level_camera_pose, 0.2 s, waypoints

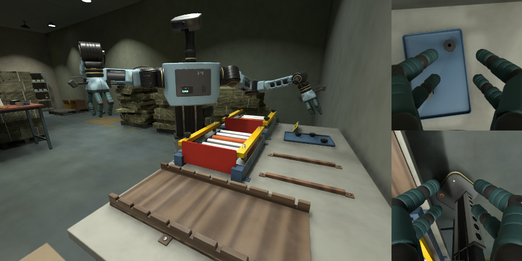R -378 118 691, 0 100 0, -78 0 63, 39, tips 19 -28 131, 19 28 131, -19 28 131, -19 -28 131. L 686 204 991, 40 87 -29, -57 -1 -82, 45, tips 19 31 131, 19 -30 131, -19 -30 131, -19 30 131. Base. Camera 379, -1 28 96, 100 3 0
R406530423500600500422500563039t500500500i500500500m500500500r500500500 L672551498540587471443499418045t500500500i500500500m500500500r500500500 B500500500

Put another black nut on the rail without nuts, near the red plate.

Rr500499500 L683556511546587480460500408045
